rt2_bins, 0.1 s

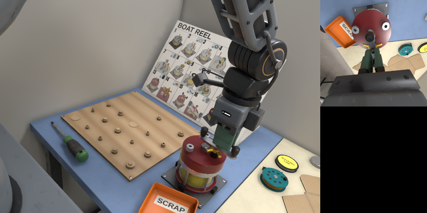R 485 -152 145, 0 0 -100, 100 2 0, 9. Base. Camera 58 -277 455, 70 49 -52, 64 -75 15

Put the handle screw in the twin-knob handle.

0 128 128 126 128 128 128 238 128 128 128
